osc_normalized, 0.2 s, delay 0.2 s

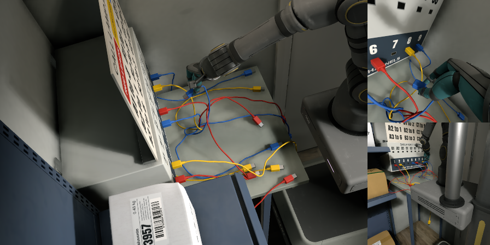R 473 -190 1005, 26 10 -96, 22 -97 -4, 4, tips 13 27 105, 14 50 106, 6 38 53. Base. Camera 509 484 1883, 2 -55 -84, -96 23 -17

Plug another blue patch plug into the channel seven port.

[0.121, -0.015, -0.034, 0.003, -0.063, -0.045, 1.00, 0.000, 0.000, 0.000, 0.000, 0.000, 0.000, 0.000, 0.000, 0.000, 0.000, 0.000, 0.000]
